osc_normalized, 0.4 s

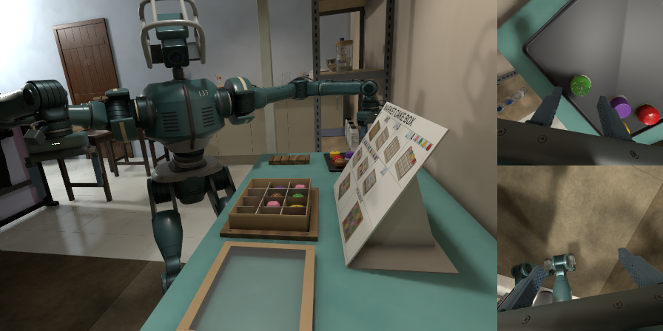R 397 -338 163, 0 0 -100, -1 -100 0, 110. L 207 711 74, 0 1 -100, 18 -98 -1, 54. Base. Camera 1153 -169 373, -90 32 -29, 36 93 -9

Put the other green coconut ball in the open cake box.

[0.000, 0.000, 0.000, 0.000, 0.000, 0.000, -1.00, -0.006, -0.011, -0.155, 0.005, 0.012, 0.000, 0.06, 0.000, 0.000, 0.000]
